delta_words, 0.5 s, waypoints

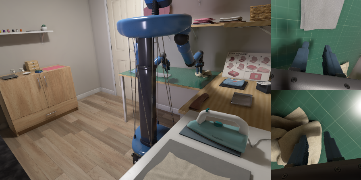R 728 527 1846, 6 100 1, -96 6 -26, 35. L 355 479 1834, 33 85 42, 53 -53 66, 32. Base. Camera 1380, -2 36 93, 100 6 0

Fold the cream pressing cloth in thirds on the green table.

R left 2 down 36 away 3 cw 9 tipleft 2 L right 0 B500500500
